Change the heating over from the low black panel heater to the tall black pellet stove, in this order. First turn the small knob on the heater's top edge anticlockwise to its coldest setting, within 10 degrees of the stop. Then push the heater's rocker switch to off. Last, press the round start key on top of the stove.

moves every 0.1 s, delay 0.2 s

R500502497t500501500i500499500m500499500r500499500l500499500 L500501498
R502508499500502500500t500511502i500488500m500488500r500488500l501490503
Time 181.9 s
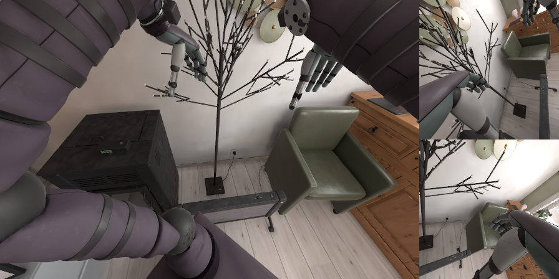C545 R562546340500600500561500579114t515476637i521609641m504609641r487610636l472611618e571534235 L485544352500600500440500420114t515524637i521391641m504391641r487390636l472389618e438540259

R503518499500506500500t500512502l501489502
R506533500500512500500t500516501i500489500m500488500r500488500l500485501
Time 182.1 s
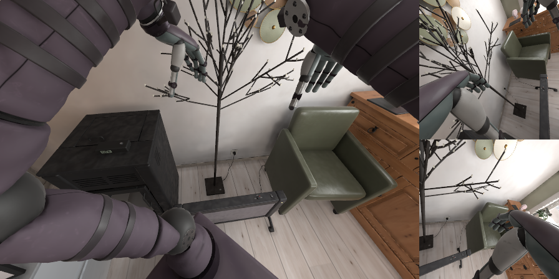C545 R562546340500600500561500579114t515477638i521608641m504609641r487609636l472610619e571534234 L485544352500600500439500420114t515524637i521391641m504391641r487390636l472389618e438540259

R508547500501517500500t500514500i500488500m500488500r500488500l500488500
R509558501501521500500t500512500i500488500m500488500r500488500l500488500
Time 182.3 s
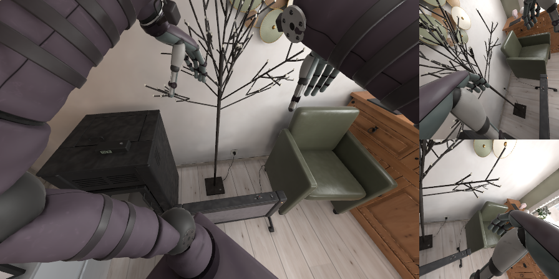C545 R563549340500600499563500577097t515487639i521598641m504598641r487599636l473600621e572534234 L485544352500600500439500420114t515524637i521391641m504391640r487390636l472389618e438540259

R509563502500523500500t500512500i500488500m500488500r500488500l500488500
R509565503500523500500t500511500i500488500m500488500r500488500l500488500 L501500498
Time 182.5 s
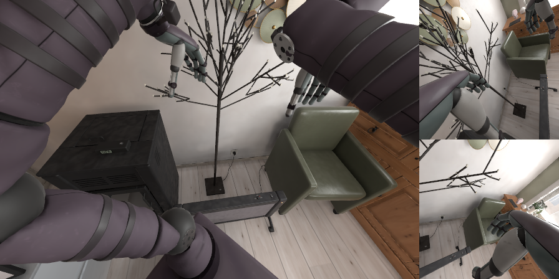C545 R564556341500600500571500571079t515497639i521591641m504591641r488591636l473591621e572534233 L485544352500600500439500420114t515524637i521391641m504391640r487390636l472389618e438540259

R509565504500523500500t500510500i500488500m500488500r500488500l500488500 L501500499
R510565504500523500500t500507500i500488500m500488500r500488500l500488500
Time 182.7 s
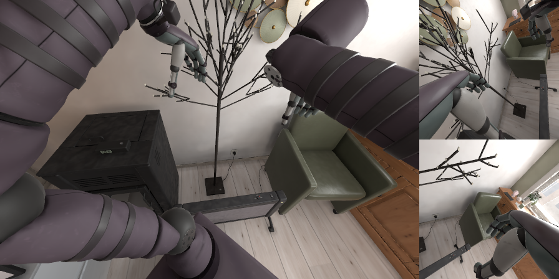C545 R566566342500600500579500561065t515503640i521583641m504583641r488584636l473583621e572534233 L485544352500600500439500420114t515524637i521391641m504391641r487390636l472389618e438540259

R510564503500523500500t500505500i500488500m500488500r500488500l500488500
R510564503500524500500t500504500i500488500m500488500r500488500l500488500 L500500498
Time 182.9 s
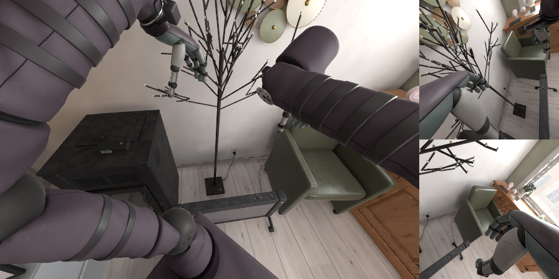C545 R567577343500600500586500551051t515510640i521575641m504575641r488576636l473575621e572534234 L485544352500600500439500420114t515524637i521391641m504391641r487390636l472389618e438540259

R510564503500524499500t500505500i500489500m500489500r500489500l500495500
R510564503500524499500t500506500i500494500m500495500r500495500l500496500
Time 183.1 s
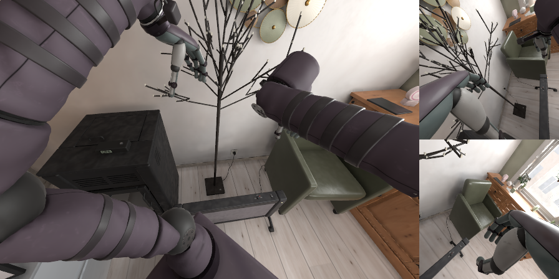C545 R569587343499600500592501539040t515513640i521567641m504568641r487568636l473567621e572535237 L485544352500600500439500420114t515524637i521391641m504391641r487390636l472389618e438540259

R510564503500523499500t500510500i500497500m500497500r500497500
R509564503500523500500t500503499i500497499m500498499e497518544
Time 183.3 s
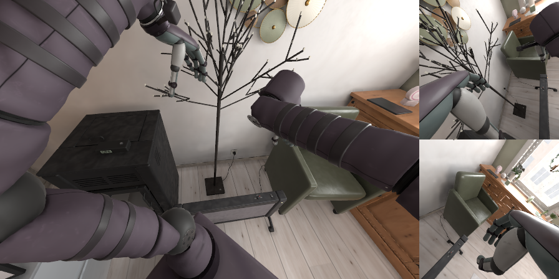C545 R570597344500600500597500526030t515516640i521560641m504560641r487561636l473563621e572536241 L485544352500600500439500420114t515524637i521391641m504391640r487390636l472389618e438540259

R510564503501523500500t501511497i499492497m500495498e497521545
R510565503500523500500t500503499i500498499m500499499
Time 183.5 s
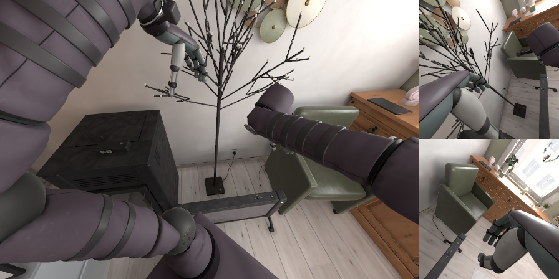C545 R572607345500600500599500513023t515521640i521559641m504560641r487560636l473562621e571538245 L485544352500600500439500420114t515524637i521391641m504391641r487390636l472389618e438540259

R510565502500523500500t500511499i500496499m500498500
R510564503500523500500t499498502i501505502m500502501
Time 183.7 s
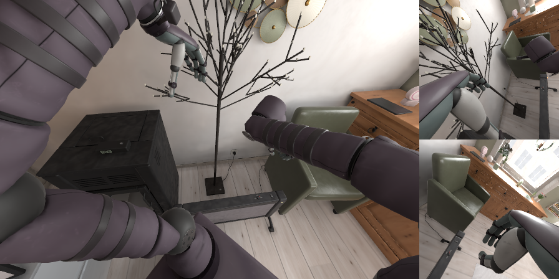C545 R573617346500600500600500501015t516526638i520554639m504557639r487559636l473562621e571540251 L485544352500600500439500420114t515524637i521391641m504391641r487390636l472389618e438540259

R509564503500524500500t500502500i500501500m500499500
R510564503501524500500t500495501i500504501m500502500
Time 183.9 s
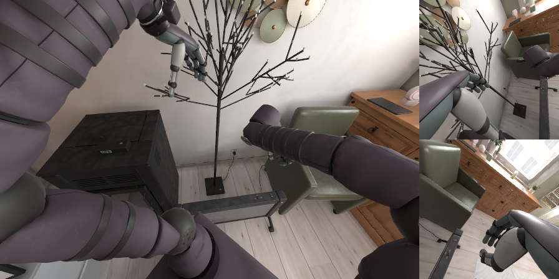C545 R575628347500600500599500488011t516530638i521554639m504557640r487559636l473562621e570543257 L485544352500600500439500420114t515524637i521391641m504391641r487390636l472389618e438540259

R510564503501523500500m500501501
R510564503501523500500e497540546
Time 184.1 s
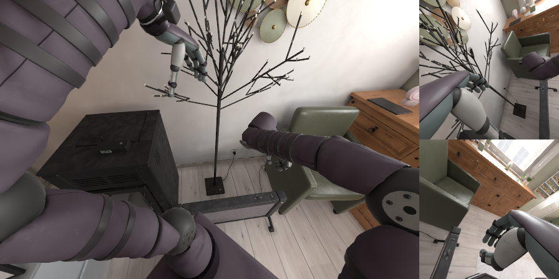C545 R576638347500600500597500475013t515528639i521556640m504557640r487559636l473562621e570546263 L485544352500600500439500420114t515524637i521391641m504391641r487390636l472389618e438540259

R510564503500523500500e498544546
R509564503500523500500e499548545
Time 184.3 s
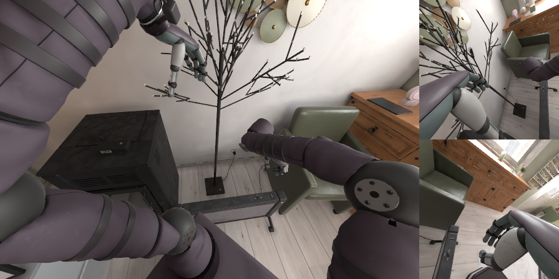C545 R578648348500600500593500462018t515526639i521558640m504558640r487559636l473561621e569551269 L485544352500600500439500420114t515524637i521391641m504391640r487390636l472389618e438540259

R509564503500523500500e498551543
R510564503500522500500e499553540
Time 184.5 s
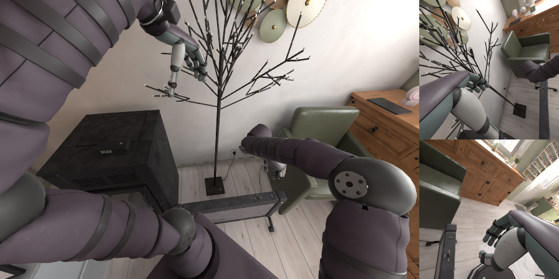C545 R579658349500600500587500451018t515525639i521558640m504558641r487559636l473562621e569556275 L485544352500600500439500420114t515524637i521391641m504391641r487390636l472389618e438540259

R510564503500521500500e499555537
R510564503500516500500e500555534
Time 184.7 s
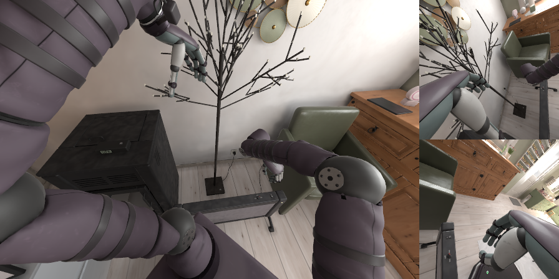C545 R581668350500600500580500440018t515525639i521558640m504558641r487559636l473561621e569563281 L485544352500600500439500420114t515524637i521391641m504391640r487390636l472389618e438540259

R509564503e500554529
R509564503501504500500e499553526
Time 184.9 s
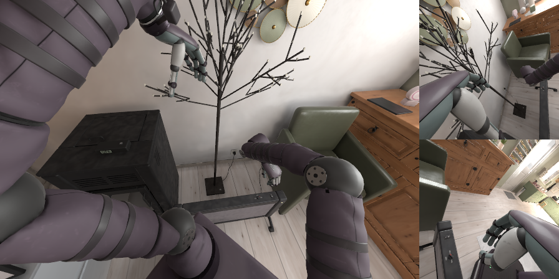C545 R582678350500600499572500431018t515525639i521558640m504558641r487559636l473561621e569570286 L485544352500600500439500420114t515524637i521391641m504391640r487390636l472389618e438540259

R510564503e499553523
R510564504e498555521
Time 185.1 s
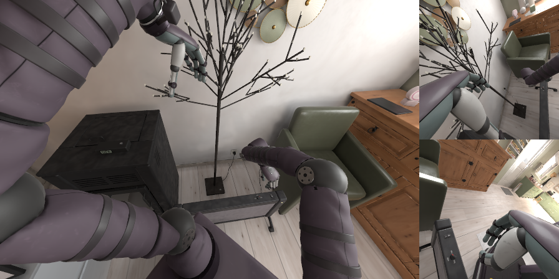C545 R584689351500600499569500427018t515525639i521558640m504558641r487559636l473561621e569578291 L485544352500600500439500420114t515524637i521391641m504391641r487390636l472389618e438540259

R510564504e498558519
R509560503e498557516
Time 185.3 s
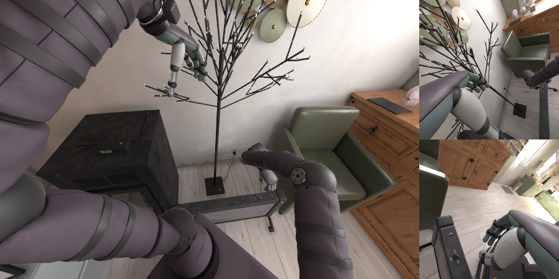C545 R585699352500600499568500427018t515525639i521558640m504558641r487559636l473561621e570585294 L485544352500600500439500420114t515524637i521391641m504391640r487390636l472389618e438540259

R508554502
R507544501
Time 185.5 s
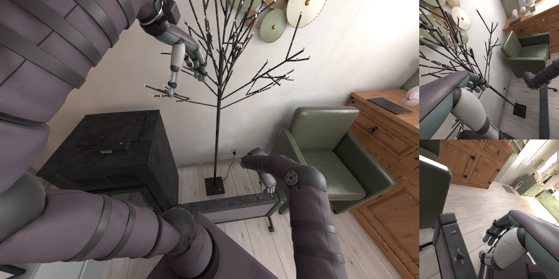C545 R587709353500600500568500427018t515525639i521558640m504558641r487559636l473561621e570593297 L485544352500600500439500420114t515524637i521391641m504391641r487390636l472389618e438540259

R505535501
R503523500
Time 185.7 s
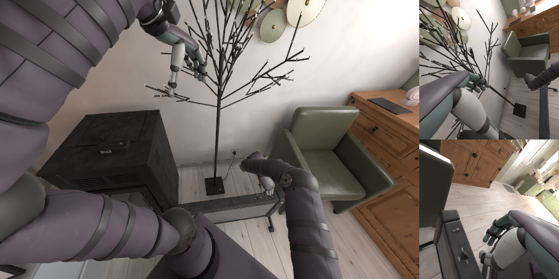C545 R588718354500600500568500427018t515525639i521558640m504558641r487559636l473561621e570600299 L485544352500600500439500420114t515524637i521391641m504391641r487390636l472389618e438540259

R501513499
hold
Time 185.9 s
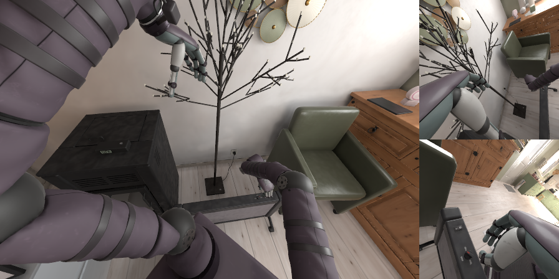C545 R589723354500600500568500427018t515525639i521558640m504558641r487559636l473561621e569606300 L485544352500600500439500420114t515524637i521391641m504391641r487390636l472389618e438540259

hold
hold
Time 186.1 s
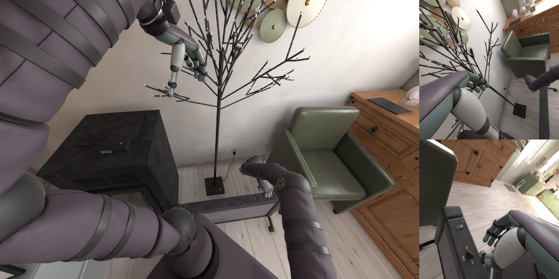C545 R589725354500600500568500427018t515525639i521558640m504558641r487559636l473561621e569608300 L485544352500600500439500420114t515524637i521391641m504391640r487390636l472389618e438540259

hold
hold
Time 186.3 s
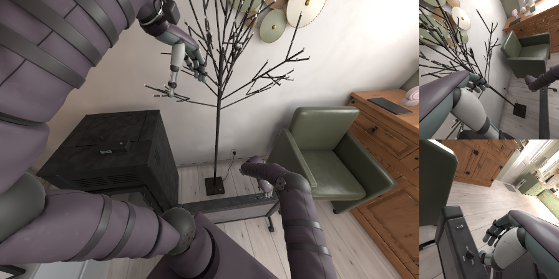C545 R589726354500600500568500427018t515525639i521558640m504558641r487559636l473561621e569608300 L485544352500600500439500420114t515524637i521391641m504391641r487390636l472389618e438540259

hold
R500500497
